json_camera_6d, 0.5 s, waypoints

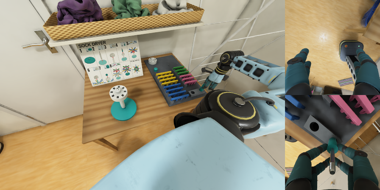R 441 -54 650, 0 59 81, 53 -69 50, 18, tips 19 -17 130, 19 17 130, -19 5 126, -19 -5 126. L -484 252 233, 0 59 81, 79 -50 36, 112, tips 19 66 131, 19 -66 131, -19 -66 131, -19 66 131. Base. Head -38 54. Camera 573, 0 -59 -81
{"right": {"position": [0.441, -0.054, 0.650], "rotation": [-0.849, -0.428, 0.311, 0.529, -0.685, 0.501], "gripper": 0.018, "thumb": [0.019, -0.017, 0.130], "index": [0.019, 0.017, 0.130], "middle": [-0.019, 0.005, 0.126], "ring": [-0.019, -0.005, 0.126]}, "left": {"position": [-0.484, 0.252, 0.233], "rotation": [-0.616, -0.637, 0.464, 0.788, -0.499, 0.361], "gripper": 0.112, "thumb": [0.019, 0.066, 0.131], "index": [0.019, -0.066, 0.131], "middle": [-0.019, -0.066, 0.131], "ring": [-0.019, 0.066, 0.131]}, "base": [0.000, 0.000, 0.000], "head": [-0.663, 0.943]}

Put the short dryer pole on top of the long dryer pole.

{"right": {"position": [0.441, -0.062, 0.639], "rotation": [-0.849, -0.428, 0.310, 0.529, -0.685, 0.501], "gripper": 0.003, "thumb": [0.018, 0.006, 0.119], "index": [0.019, -0.019, 0.109], "middle": [-0.019, -0.018, 0.111], "ring": [-0.019, 0.017, 0.112]}, "left": {"position": [-0.484, 0.252, 0.232], "rotation": [-0.616, -0.637, 0.464, 0.788, -0.499, 0.360], "gripper": 0.112, "thumb": [0.019, 0.066, 0.131], "index": [0.019, -0.066, 0.131], "middle": [-0.019, -0.066, 0.131], "ring": [-0.019, 0.066, 0.131]}, "base": [0.000, 0.000, 0.000], "head": [-0.662, 0.943]}
